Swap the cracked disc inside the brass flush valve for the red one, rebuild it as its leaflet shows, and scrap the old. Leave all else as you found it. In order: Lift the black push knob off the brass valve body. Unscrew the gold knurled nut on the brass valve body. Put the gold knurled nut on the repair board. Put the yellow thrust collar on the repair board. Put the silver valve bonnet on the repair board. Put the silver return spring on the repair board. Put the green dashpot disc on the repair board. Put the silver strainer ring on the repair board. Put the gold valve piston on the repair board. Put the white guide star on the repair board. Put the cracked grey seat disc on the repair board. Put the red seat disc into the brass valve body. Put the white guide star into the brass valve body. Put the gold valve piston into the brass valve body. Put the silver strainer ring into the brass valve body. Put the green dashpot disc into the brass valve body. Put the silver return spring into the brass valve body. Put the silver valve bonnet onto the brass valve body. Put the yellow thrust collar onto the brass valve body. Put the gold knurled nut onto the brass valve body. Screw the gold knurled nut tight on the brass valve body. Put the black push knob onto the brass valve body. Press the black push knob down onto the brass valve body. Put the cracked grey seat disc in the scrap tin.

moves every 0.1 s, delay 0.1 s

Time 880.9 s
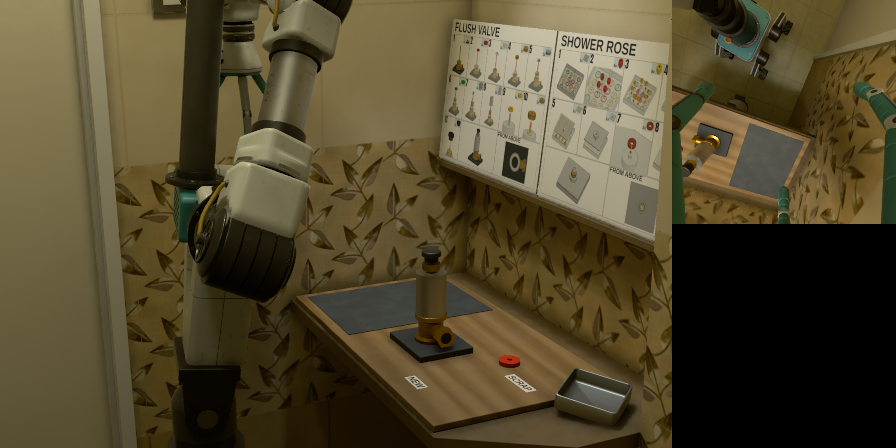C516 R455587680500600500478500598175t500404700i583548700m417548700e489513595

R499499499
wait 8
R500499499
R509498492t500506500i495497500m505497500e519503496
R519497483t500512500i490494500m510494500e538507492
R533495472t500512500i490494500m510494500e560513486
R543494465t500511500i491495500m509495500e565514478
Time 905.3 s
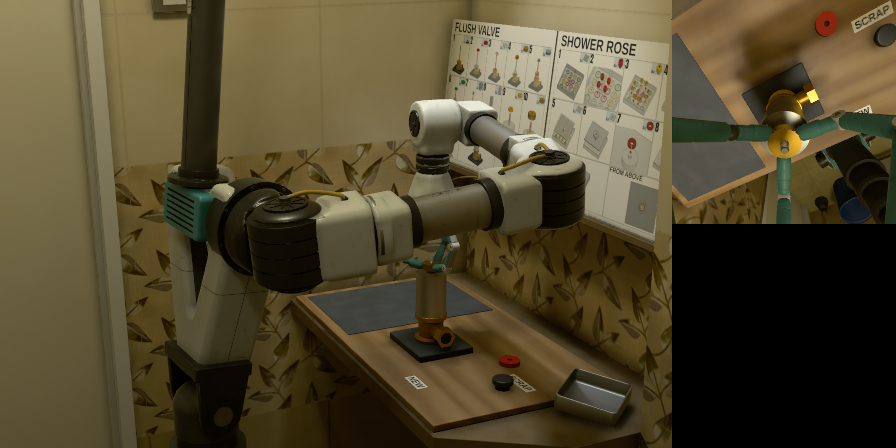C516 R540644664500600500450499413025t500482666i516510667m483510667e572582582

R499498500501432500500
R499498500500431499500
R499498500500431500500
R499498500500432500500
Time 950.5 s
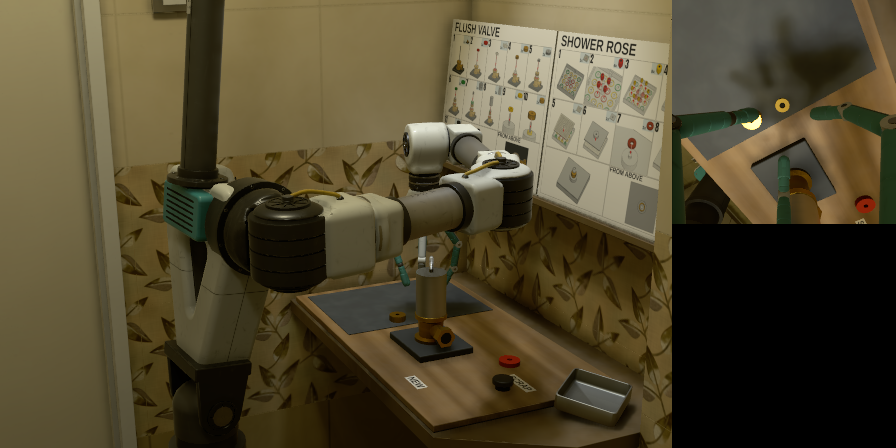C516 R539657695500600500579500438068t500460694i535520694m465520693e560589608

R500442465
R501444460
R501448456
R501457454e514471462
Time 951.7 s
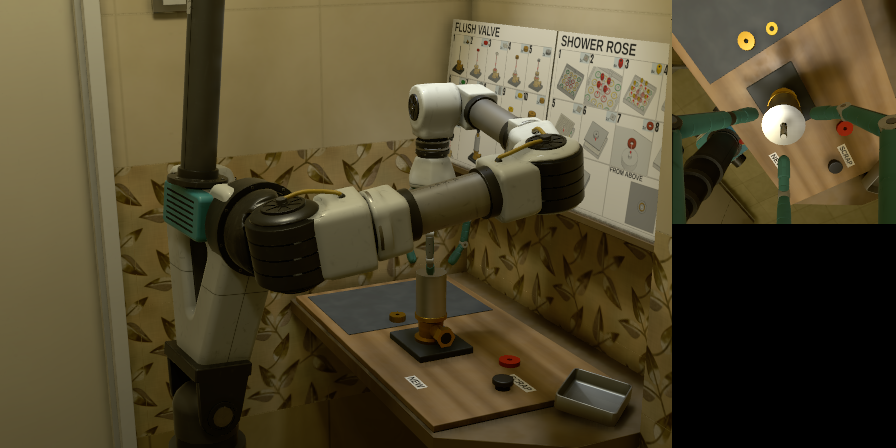C516 R540639664500600500579500438069t500460694i535520694m465520694e571577582

R498532500
R498518500
R499508500
hold
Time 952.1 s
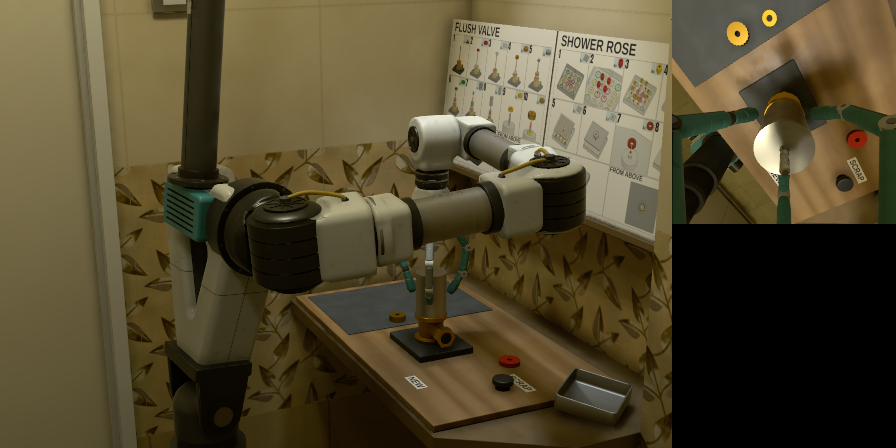C516 R539652664500600500579500438069t500460694i535520694m465520694e572584582

hold
hold
Rt500503493i497498493m503499493
Rt500505487i495497487m505497487
Rt500504487i496498487m504498487
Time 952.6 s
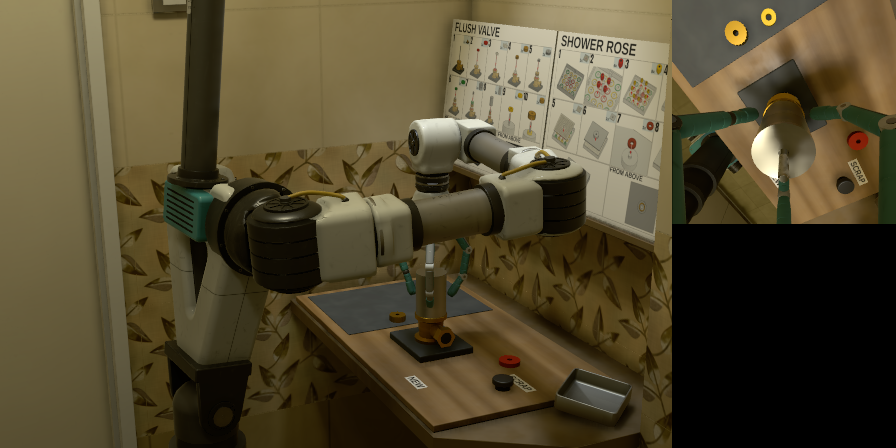C516 R540652664500600500579500438066t500461692i534520693m466520693e572584582

Rt500504487i497498487m503498487
Rt500504487i497498487m503498487
Rt500505489i497498488m503498489
Rt500502501i498499501m502499501
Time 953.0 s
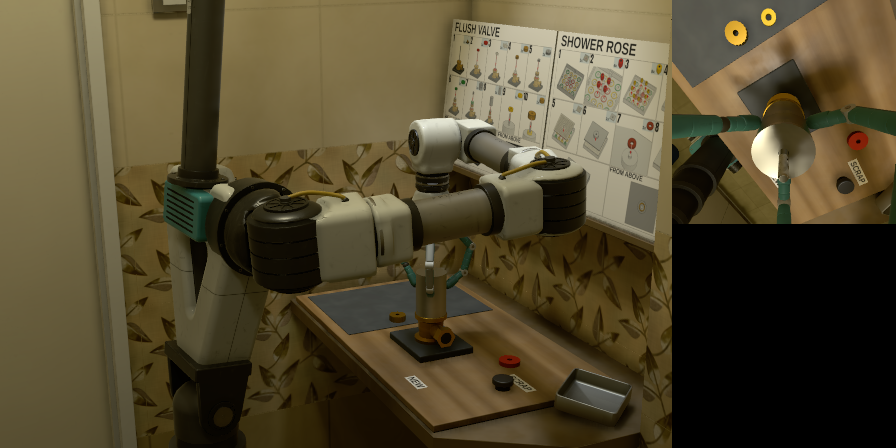C516 R540652664500600500579500438053t500467674i529516675m472516674e572584582

Rt500507503i492495503m508496503
Rt500511501i486492501m514492500
Rt500513496i483490495m516491495
R498499500
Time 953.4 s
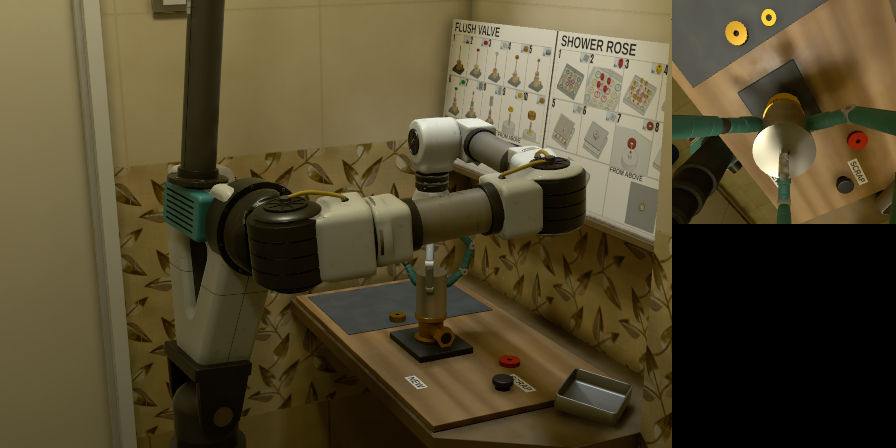C516 R540652664500600500579500438051t500469674i528516675m473516675e572584582

R498493500
R498484501
R499470501
R499458501
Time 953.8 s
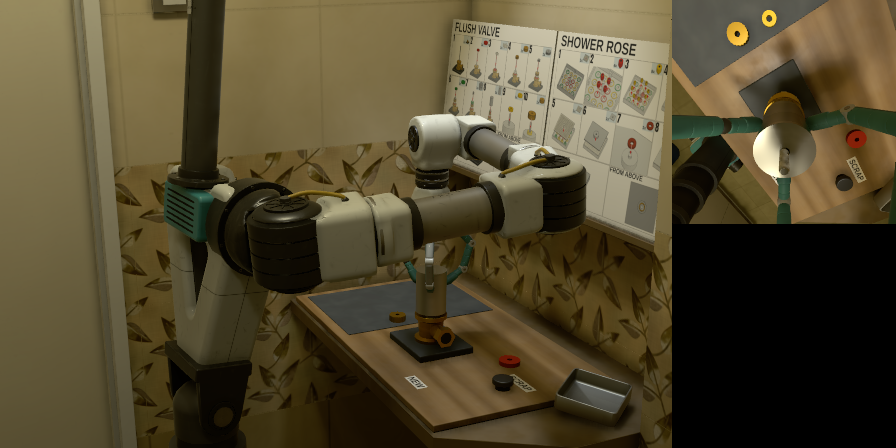C516 R540650664500600500579500438050t500469674i528516676m473516675e572583582

R498450500
R498449500
R498448500
R498449500
